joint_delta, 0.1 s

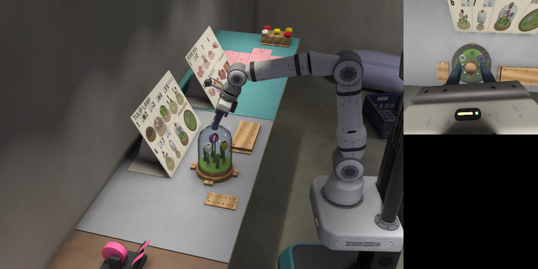R joints 7 4 100 0 56 0, 570 -62 236, 35 -4 -94, -12 -99 -1, 45. Torso joints 332. Camera 546 1463 1209, 4 -83 -56, -100 -4 -1

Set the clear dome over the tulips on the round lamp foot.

R500500498500503500500
